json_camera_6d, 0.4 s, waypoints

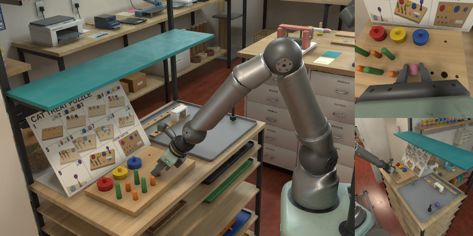R -70 178 1414, -55 60 58, 38 -43 82, 29. Base. Camera 832, -5 -89 -44
{"arm": {"position": [-0.070, 0.178, 1.414], "rotation": [-0.739, -0.674, -0.007, 0.384, -0.428, 0.818], "gripper": 0.029}, "base": [0.000, 0.000, 0.000]}

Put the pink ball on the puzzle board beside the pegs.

{"arm": {"position": [-0.070, 0.182, 1.414], "rotation": [-0.741, -0.672, -0.003, 0.386, -0.430, 0.816], "gripper": 0.025}, "base": [0.000, 0.000, 0.000]}
